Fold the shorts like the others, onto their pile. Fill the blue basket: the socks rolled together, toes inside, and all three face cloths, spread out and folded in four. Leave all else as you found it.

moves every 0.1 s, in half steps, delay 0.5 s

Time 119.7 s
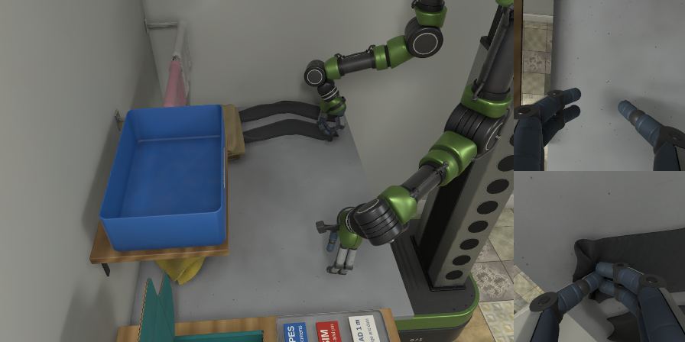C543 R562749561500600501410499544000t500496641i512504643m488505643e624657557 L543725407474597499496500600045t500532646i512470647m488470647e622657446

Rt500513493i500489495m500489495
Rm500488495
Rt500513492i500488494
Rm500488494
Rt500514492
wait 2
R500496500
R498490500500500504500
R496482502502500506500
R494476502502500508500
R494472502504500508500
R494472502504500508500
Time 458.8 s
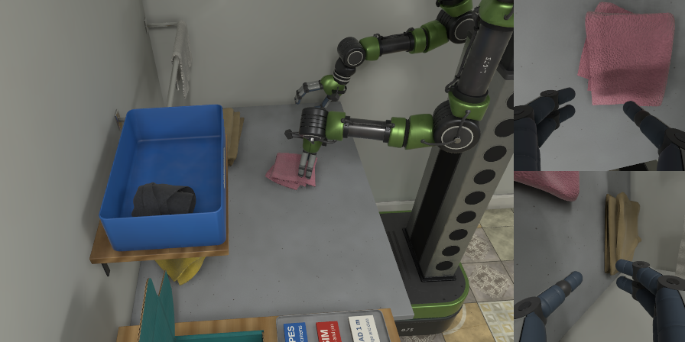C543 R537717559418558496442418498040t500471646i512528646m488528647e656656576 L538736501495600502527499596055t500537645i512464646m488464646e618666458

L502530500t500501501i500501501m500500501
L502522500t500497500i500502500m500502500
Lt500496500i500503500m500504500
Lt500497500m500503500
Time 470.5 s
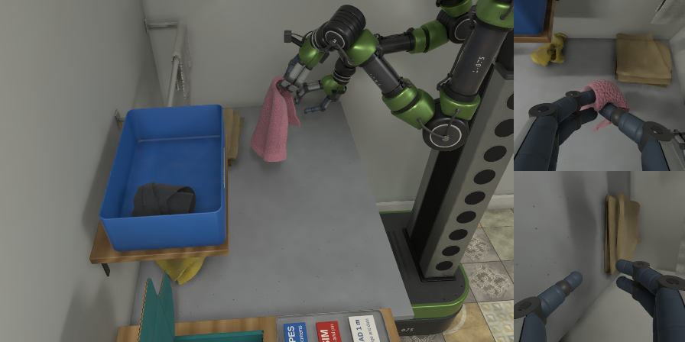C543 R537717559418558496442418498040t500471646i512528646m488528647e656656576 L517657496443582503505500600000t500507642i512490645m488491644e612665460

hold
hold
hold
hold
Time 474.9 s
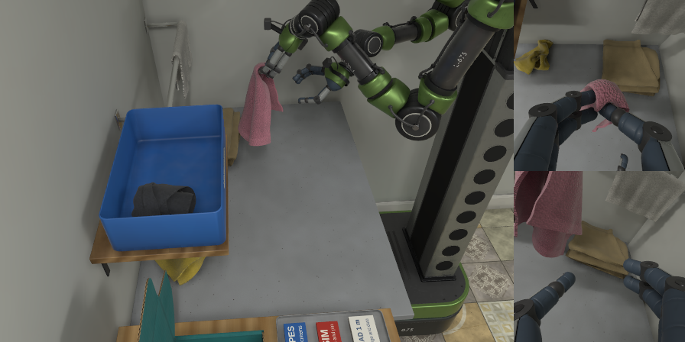C543 R531688538411543511492461592058t500462646i512537646m488537646e654654592 L505657515443582503505500600000t500507642i512490645m488491644e598663467

R491474458478516503500t500498500i500502500m500502500 L495498512
R489472455474520506500 L495498512
R487472451470522506500t500498500i500502500m500502500 L493498512
R489474453468522508500 L495498510
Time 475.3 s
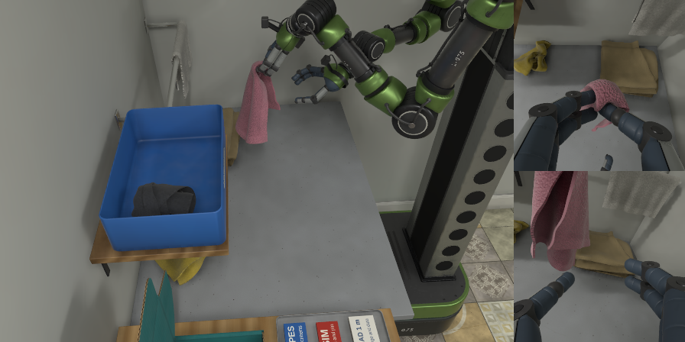C543 R529684532410542513502473596061t500461645i512538646m488538646e647656595 L503657517443582503505500600000t500507642i512490645m488491644e596662469

R492480462470520506500 L496498508
R497488476478514503500
hold
hold
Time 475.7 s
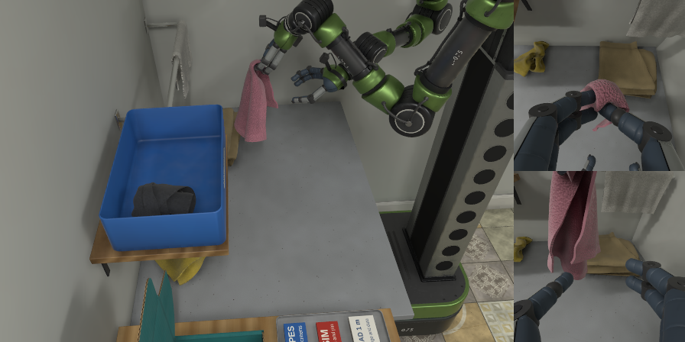C543 R527680525411542517512486598064t500459645i512540646m488540646e639659594 L502656520443582503505500600000t500507642i512490645m488491644e595662470

hold
hold
hold
hold
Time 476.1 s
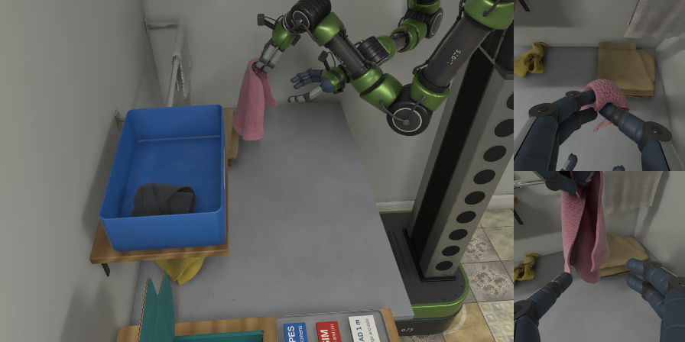C543 R526678520412543519521500598065t500458645i512541646m488541646e634660592 L501656521443582503505500600000t500507642i512490645m488491644e594662470

hold
hold
hold
hold
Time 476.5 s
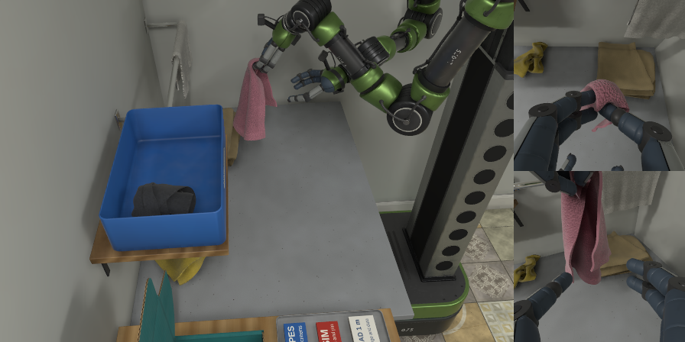C543 R526678520412543519522500598065t500458645i512541646m488541646e634660592 L501656521443582503505500600000t500507642i512490645m488491644e594662470

hold
hold
hold
hold
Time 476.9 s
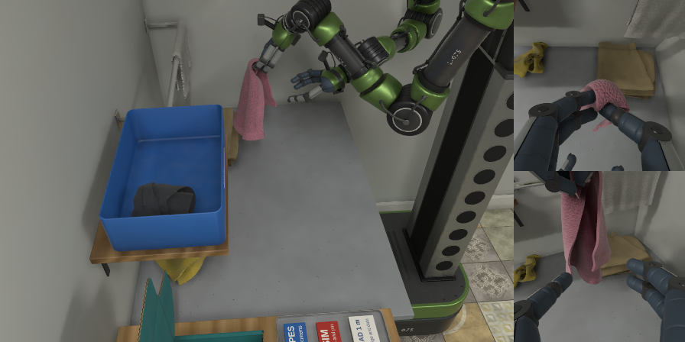C543 R526678520412543519522500598065t500458645i512541646m488541646e634660592 L501656521443582503505500600000t500507642i512490645m488491644e594662470

hold
hold
hold
hold
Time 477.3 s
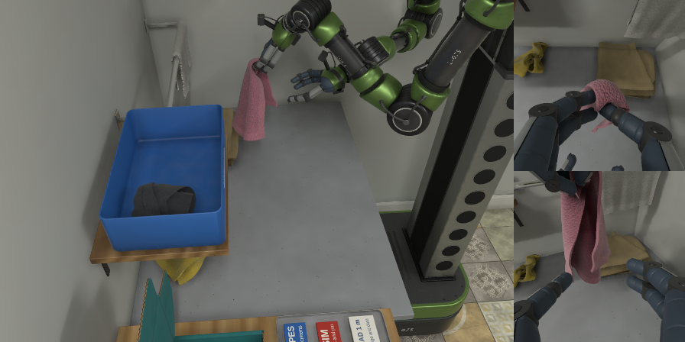C543 R526678520412543519522500598065t500458645i512541646m488541646e634660592 L501656521443582503505500600000t500507642i512490645m488491644e594662470

hold
hold
hold
hold
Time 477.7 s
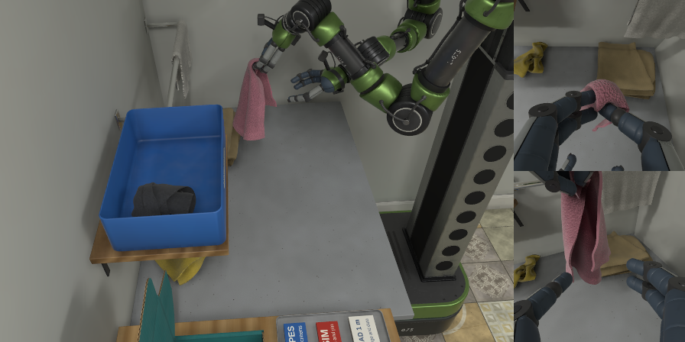C543 R526678520412543519522500598065t500458645i512541646m488541646e634660592 L501656521443582503505500600000t500507642i512490645m488491644e594662470

R496504500t500502500i500498500m500498500
R490510503t500504500i500497500m500497500
R478518503t500503500
R468524506t500506499i500496500m500496500
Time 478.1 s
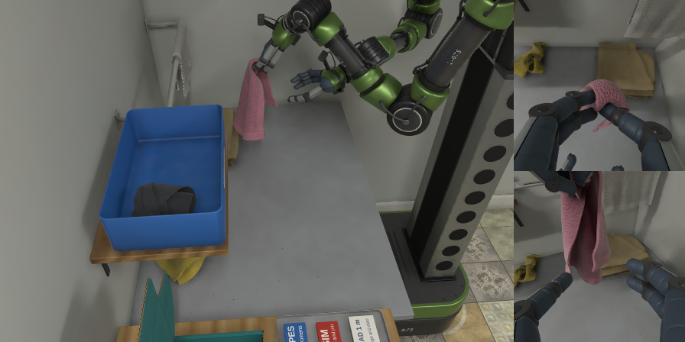C543 R526678520412543519522500598065t500458645i512541646m488541646e634660592 L501656521443582503505500600000t500507642i512490645m488491644e594662470

R462526504t500513498i500489499m500489499
R460528506t500502500i500499500m500499500
R460526506t500506500i500495500m500495500
R460524506t500497501i500500501m500500501
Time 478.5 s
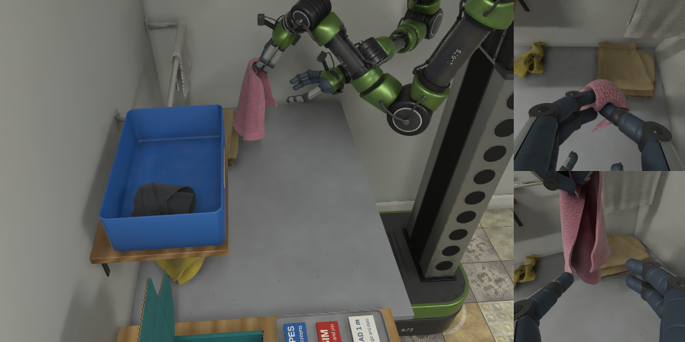C543 R524679520412543520522500598060t500461646i512538646m488538646e634661591 L501656521443582503505500600000t500507642i512490645m488491644e594662470

R460520508
R460518508t500498500
R466514508t500499500
R474510506
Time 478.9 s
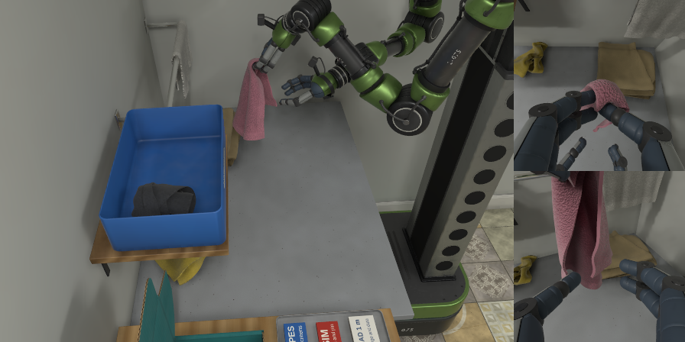C543 R518684521412543520522500598048t500468645i512533646m488533646e634662587 L501656521443582503505500600000t500507642i512490645m488491644e594662470

hold
hold
hold
hold
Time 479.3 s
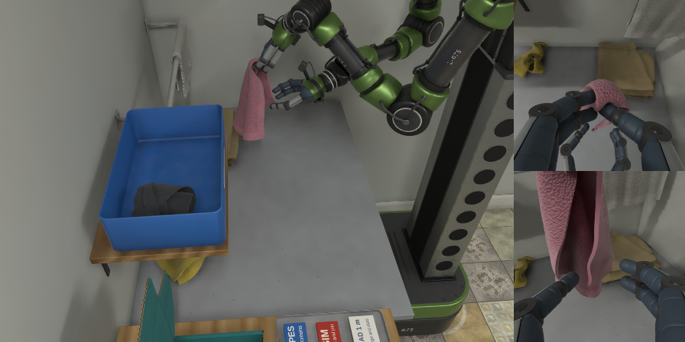C543 R511687523412543519522500598048t500467645i512532647m488532647e632663582 L501656521443582503505500600000t500507642i512490645m488491644e594662470

hold
hold
hold
hold
